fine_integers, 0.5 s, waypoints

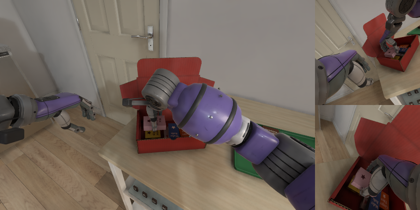R 576 77 844, 0 0 -100, 98 21 0, 51, tips 14 10 124, 22 76 125, 4 76 125, -13 76 121. L 470 260 913, 28 -15 -95, -91 27 -31, 26, tips 15 -26 125, 21 -67 125, 4 -67 125, -12 -68 121. Base. Camera 206 12 1196, 80 11 -60, 13 -99 0
57624,7669,84382,-19734,-24439,74,5072,1439,999,12442,2160,7551,12504,377,7590,12547,-1292,7603,12125,46985,26037,91300,-17734,23883,-4355,2642,1526,-2588,12457,2076,-6732,12536,444,-6728,12513,-1246,-6797,12149,0,0,0

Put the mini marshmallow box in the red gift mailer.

57700,7777,80132,-19626,-24533,41,3581,1538,2596,12243,2154,6725,12384,394,7094,12443,-1193,7499,12125,46996,26044,91294,-17729,23883,-4361,2644,1586,-2542,12413,2074,-6737,12535,442,-6722,12516,-1245,-6803,12146,-3,-2,-2
